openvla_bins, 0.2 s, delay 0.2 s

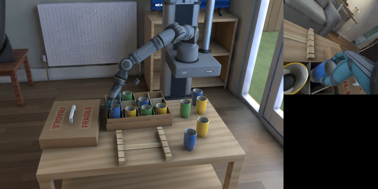R -134 65 1290, -1 87 50, -59 40 -70, 47, tips 14 9 104, 17 68 105, 4 69 105. Base. Camera 1256, 0 -87 -49

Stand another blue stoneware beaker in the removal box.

128 129 128 128 128 128 107 129 117 129 129 135 129 128 132 129 128 128 128
